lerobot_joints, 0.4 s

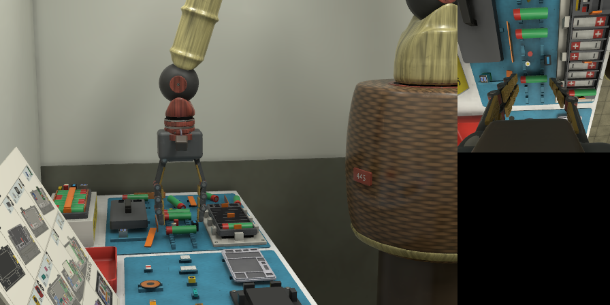R joints 21 38 36 88 1 18 83, 533 -187 876, 0 1 -100, -97 26 0, 70. Torso joints 410. Base. Camera 1009 1130 1270, -40 -90 -18, -91 41 0
{"j1.pos": 20.7, "j2.pos": 38.3, "j3.pos": 36.0, "j4.pos": 87.9, "j5.pos": 1.3, "j6.pos": 17.7, "j7.pos": 83.0, "grip.pos": 53, "t1.pos": 409.9, "forward.pos": 0.0, "left.pos": 0.0, "turn_left.pos": 0.0}

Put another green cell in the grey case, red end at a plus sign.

{"j1.pos": 20.6, "j2.pos": 39.9, "j3.pos": 36.3, "j4.pos": 86.7, "j5.pos": 1.4, "j6.pos": 16.9, "j7.pos": 83.0, "grip.pos": 53, "t1.pos": 409.9, "forward.pos": 0.1, "left.pos": 0.0, "turn_left.pos": 0.0}
